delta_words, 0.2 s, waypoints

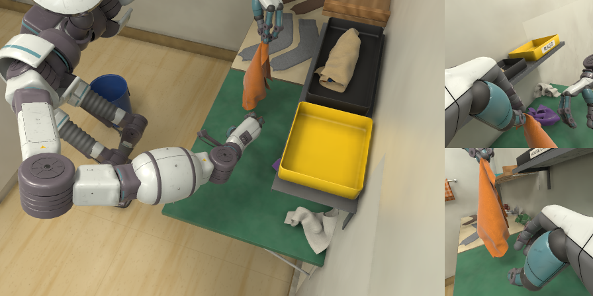R 52 991 771, -9 66 74, 86 -32 39, 37, tips 21 29 153, 30 87 154, 6 87 155. L 128 766 939, 2 91 -42, -56 36 75, 0, tips 18 -46 154, 26 -63 155, 6 -57 153. Base. Camera 1918, -1 83 56, 100 1 0

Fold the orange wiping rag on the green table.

R right 0 tipaway 0 open 1t500499500i500500500m500500500 L right 0 tipaway 0t506470488i503520492m501505497 B500500500
